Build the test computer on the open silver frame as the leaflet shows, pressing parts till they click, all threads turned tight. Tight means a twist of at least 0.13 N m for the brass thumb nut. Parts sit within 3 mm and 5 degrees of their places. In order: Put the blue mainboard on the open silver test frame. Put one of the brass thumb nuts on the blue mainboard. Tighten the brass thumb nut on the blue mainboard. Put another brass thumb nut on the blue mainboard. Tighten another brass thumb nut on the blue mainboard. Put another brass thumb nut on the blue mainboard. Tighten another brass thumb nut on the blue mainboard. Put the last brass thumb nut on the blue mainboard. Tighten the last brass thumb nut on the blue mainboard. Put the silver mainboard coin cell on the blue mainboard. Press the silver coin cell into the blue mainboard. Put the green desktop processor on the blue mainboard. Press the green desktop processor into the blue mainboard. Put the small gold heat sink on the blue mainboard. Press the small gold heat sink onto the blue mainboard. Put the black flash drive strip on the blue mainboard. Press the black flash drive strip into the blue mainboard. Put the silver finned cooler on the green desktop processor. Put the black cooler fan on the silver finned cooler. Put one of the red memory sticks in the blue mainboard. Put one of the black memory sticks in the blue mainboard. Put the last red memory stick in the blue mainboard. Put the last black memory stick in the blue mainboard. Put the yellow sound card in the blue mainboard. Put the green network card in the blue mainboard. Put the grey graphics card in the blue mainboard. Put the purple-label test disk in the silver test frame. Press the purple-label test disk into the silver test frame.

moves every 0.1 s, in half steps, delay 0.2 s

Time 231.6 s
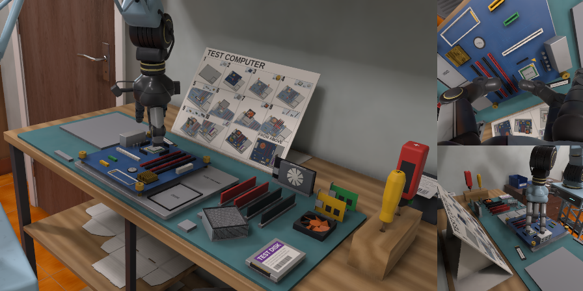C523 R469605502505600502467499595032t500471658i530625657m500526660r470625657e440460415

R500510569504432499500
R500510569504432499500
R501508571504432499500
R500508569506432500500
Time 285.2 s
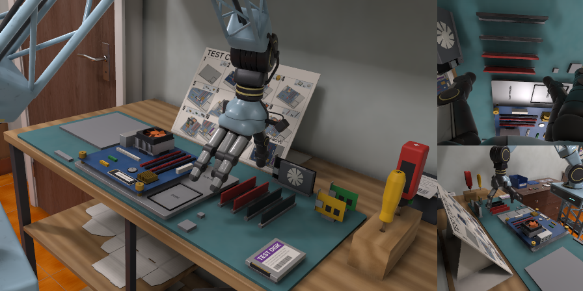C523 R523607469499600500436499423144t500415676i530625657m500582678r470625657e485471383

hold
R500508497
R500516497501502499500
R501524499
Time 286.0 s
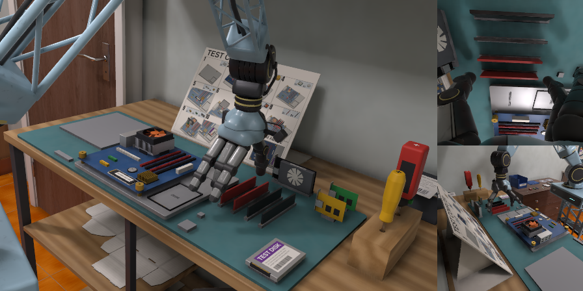C523 R523613469500600500435500424144t500415676i530625657m500582678r470625657e487473384

R500502500
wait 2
Rt500505500m500497500
Rt500506500m500496500
Rm500496500
Rt500503500m500496500
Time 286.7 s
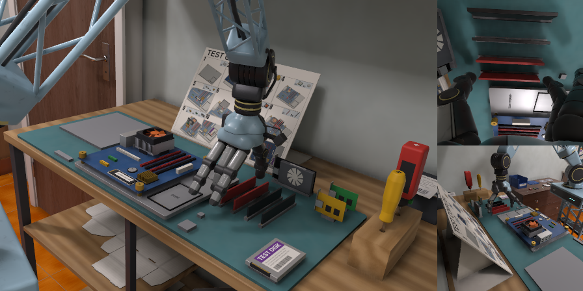C523 R523615469500600501435500424140t500418676i530625657m500580678r470625657e488474385

Rm500496500
Rt500502500m500496500
Rt500501500m500496500
Rt500498500m500496500
Rt500505501i500499501m500492501r500499501
Rt500518503i500494505m500473502r500494505
Rt500532502i500493506m500455499r500493506
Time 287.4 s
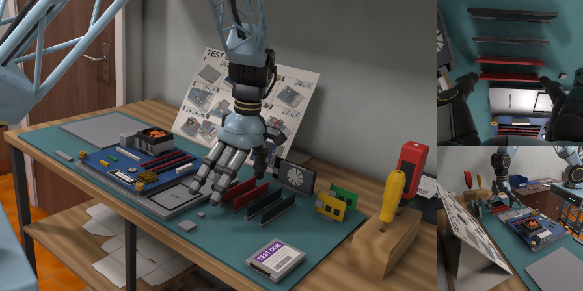C523 R523615469500600501435500424129t500421676i530625657m500573678r470625657e488474385

Rt500535502i500492506m500450497r500492506
Rt500536501i500492506m500448496r500492506
Ri500492506r500492506
Ri500492505r500492505
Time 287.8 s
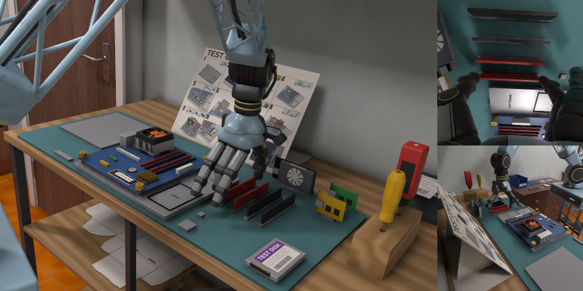C523 R523615469500600501435501424124t500424676i530617663m500571679r470617663e488474385

Ri500492505r500492505
Ri500492505r500492505
R499494499i500492505r500492505
R499484499i500492505r500492505
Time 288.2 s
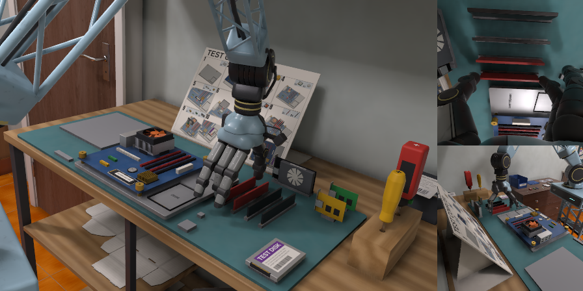C523 R523615469500600501435501424124t500424676i530607669m500571678r470607670e488474385

R496470501i500492504r500493504
R491460505
R476462515
R454470527i500497501
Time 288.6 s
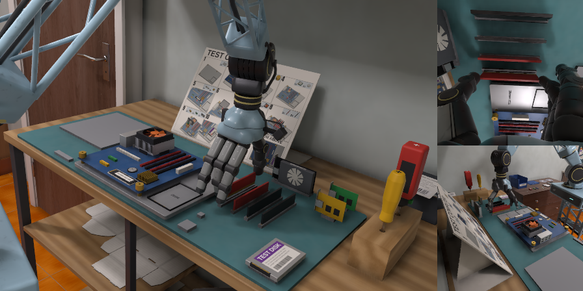C523 R523610469500600501435501424124t500424676i530598675m500572678r470599675e486472384

R431478541
R414480551
R405480554
R401482555499500501500
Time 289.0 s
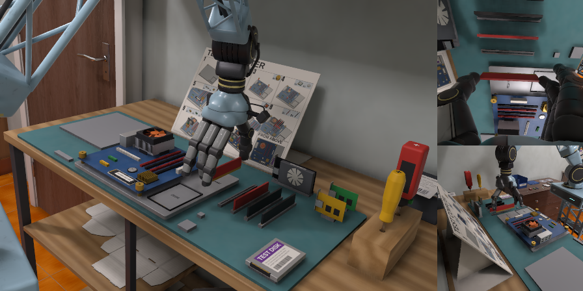C523 R511604476500600501435501424124t500424676i530594676m500571678r470597676e481469385

R402482554
R404482555
R412484550
R424488545
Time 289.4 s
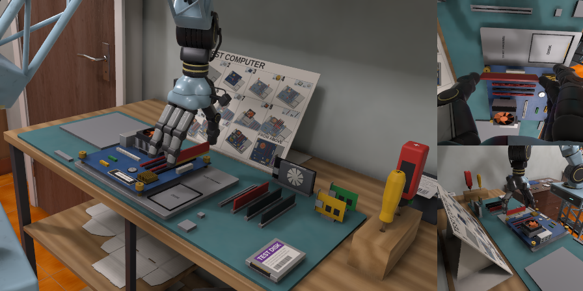C523 R490600488500600500435500424124t500424676i530594676m500571678r470597676e473466393

R441498534
R458514523
R476522515
R490522507
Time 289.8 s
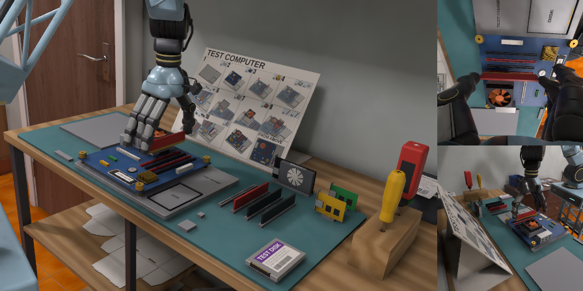C523 R475599497500600500435500424124t500424676i530594676m500571678r470597676e468465400

R496514501500500500500
R499506499
hold
hold
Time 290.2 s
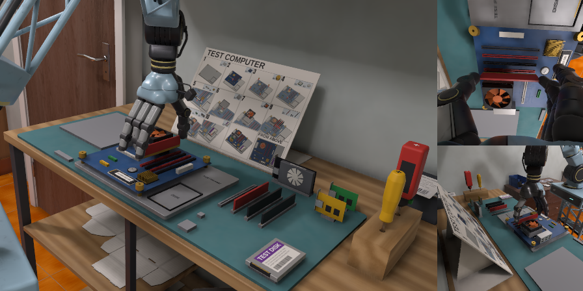C523 R473603498500600499435500424124t500424676i530594676m500571678r470597676e469467404

R501504499
R503510500501500501500
R503516500
R501520499
